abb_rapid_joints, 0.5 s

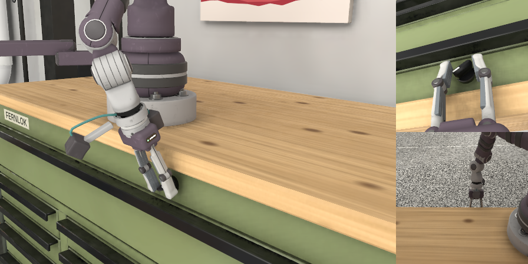R joints 17 74 -19 88 -41 30 -121, 215 -43 936, -14 37 -92, -92 -40 -2, 28. Camera 815 -203 1173, -91 33 -25, 34 94 1
MoveAbsJ [16.9,74.4,-19.4,88.1,-40.9,30.2,-121.3], vmax, fine, tool0;
g_MoveTo 28.0;

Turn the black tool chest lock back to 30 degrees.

MoveAbsJ [28.3,76.0,-20.4,99.2,-50.9,12.0,-145.4], vmax, fine, tool0;
g_MoveTo 0.0;
